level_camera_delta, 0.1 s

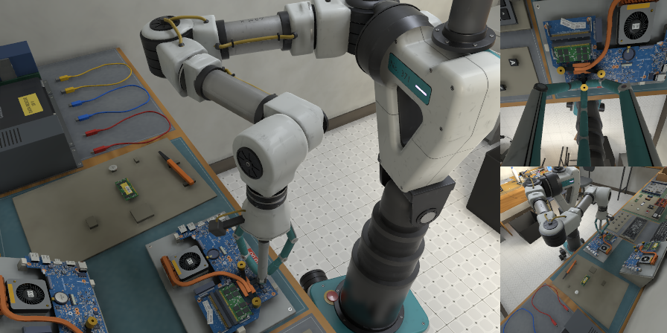R 23 650 422, 0 100 0, 9 0 100, 10, tips 0 -11 199, 11 5 199, -10 7 199. Base. Camera 694, 0 68 74, 100 0 0

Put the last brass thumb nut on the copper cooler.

R499500500500578500490t500508497i484493493m512493495 B500500500
